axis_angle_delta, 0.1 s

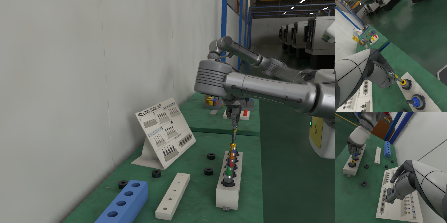R 587 -389 355, 0 0 -100, 40 92 0, 8, tips 17 34 123, 18 68 124, 7 47 80, -11 43 71. L 427 -160 214, 0 1 -100, 15 99 1, 0, tips 17 -38 134, 17 -61 135, 7 -49 68, -11 -47 60. Base. Camera 341 1155 627, 29 -92 -25, -96 -29 -2

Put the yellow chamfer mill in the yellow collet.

right position: 0.0 0.1 0.0; gripper: 0.8; thumb: 0.0 0.0 0.0; index: -0.1 0.0 0.0; middle: 0.0 0.0 0.0; ring: 0.0 0.0 0.0
left position: 0.0 0.1 -0.5; rotation: -0.86 -0.22 0.46 0.4; gripper: 0.0; thumb: 0.1 -1.3 -0.4; index: 0.2 1.3 -0.5; middle: 0.0 0.1 0.0; ring: 0.0 0.1 0.0
base: 0.0 0.0 0.0
